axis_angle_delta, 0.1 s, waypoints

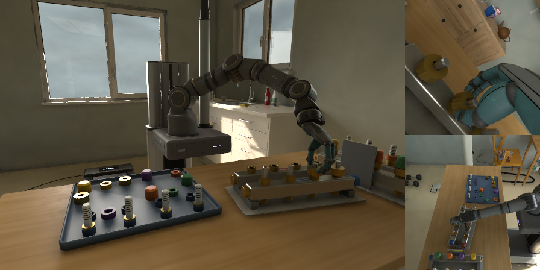R 627 174 95, 1 -20 -98, 99 -16 4, 29, tips 13 18 105, 20 58 105, 6 60 105. Base. Camera 1050 -329 307, -90 39 -21, 39 92 0

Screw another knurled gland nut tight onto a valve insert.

position: 0.0 -0.1 -0.1; rotation: 0.00 0.00 -1.00 23.7; gripper: 1.4; thumb: 0.0 1.7 -0.3; index: -0.2 -0.6 -0.2; middle: -0.1 -0.8 -0.3
base: 0.0 0.0 0.0
